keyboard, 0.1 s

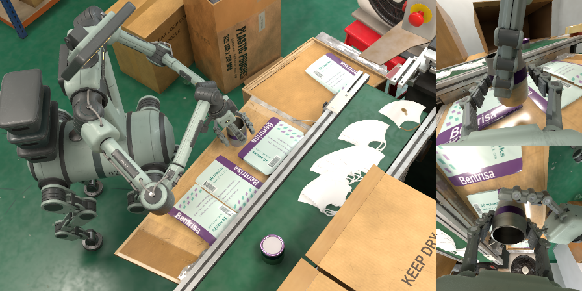R -81 1572 1148, 31 94 14, -42 0 91, 64. L -78 1586 1136, 46 0 -89, -89 0 -46, 84. Camera 2360, -8 82 57, 100 9 0

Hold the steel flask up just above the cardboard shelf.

R> r2 x10
